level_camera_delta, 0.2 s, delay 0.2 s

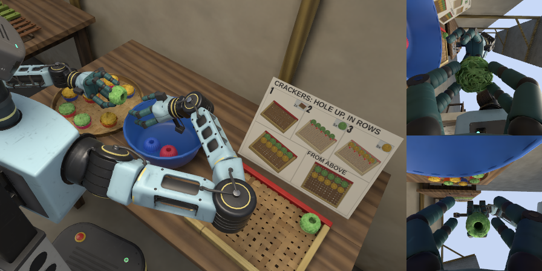R -147 706 713, -78 49 39, -45 0 -89, 54, tips 19 -35 131, 19 35 131, -19 35 131, -19 -35 131. L -238 677 752, 89 -8 -45, -8 -100 4, 38, tips 18 27 131, 19 -27 130, -19 -28 131, -19 28 131. Base. Camera 908, 5 75 66, 100 -6 0

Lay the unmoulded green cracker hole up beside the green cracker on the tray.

R465467510518501535501t500500500i500501500m500500500r500500500 L500500500500500500485t500493498i501511497m501513496r501486496 B500500500
